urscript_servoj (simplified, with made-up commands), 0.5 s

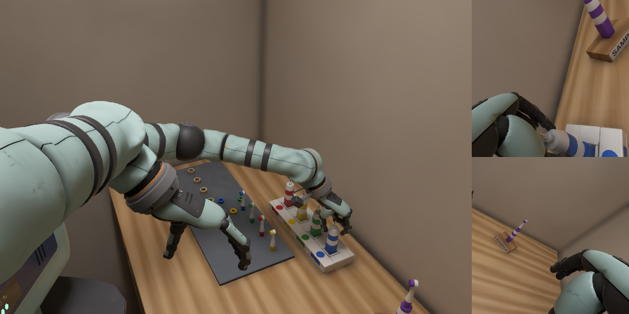R joints 135 39 -89 121 -116 93 -98, 340 35 1205, 0 0 -100, 100 0 0, 81, tips 13 -10 103, 18 89 104, 3 90 105. L joints 42 58 -37 66 84 -55 13, 588 421 902, -1 1 -100, -99 17 1, 18, tips 12 -18 104, 13 -61 105, 5 -37 54. Torso joints 314. Base. Camera 423 -310 1586, -10 84 -54, 99 10 -2
right: servoj([2.3540, 0.6872, -1.5528, 2.1092, -2.0209, 1.6168, -1.7030])
right: rq_move(0)
right: set_thumb([0.013, -0.010, 0.103])
right: set_index([0.018, 0.089, 0.104])
right: set_middle([0.003, 0.090, 0.105])
left: servoj([0.7315, 1.0106, -0.6541, 1.1594, 1.4611, -0.9579, 0.2288])
left: rq_move(197)
left: set_thumb([0.012, -0.018, 0.104])
left: set_index([0.013, -0.061, 0.105])
left: set_middle([0.005, -0.037, 0.054])
set_torso([0.314])
set_base([0.000, 0.000, 0.0000])

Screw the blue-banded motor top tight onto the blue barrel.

right: servoj([2.3536, 0.6867, -1.5536, 2.1083, -2.0215, 1.6165, -1.7031])
left: servoj([0.7786, 0.8831, -0.6803, 1.2613, 0.9422, -1.5258, 1.7071])
left: rq_move(193)
left: set_thumb([0.012, -0.017, 0.104])
left: set_middle([0.005, -0.036, 0.059])
set_base([0.000, 0.000, 0.0004])
